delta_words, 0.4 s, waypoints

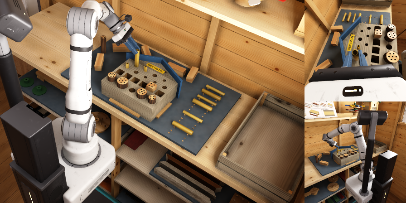R 8 976 1284, 67 70 -24, -34 0 -94, 19. Base. Camera 2049, 6 71 70, 100 -9 0

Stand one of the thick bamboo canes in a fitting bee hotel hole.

R down 42 close 19 B500500500
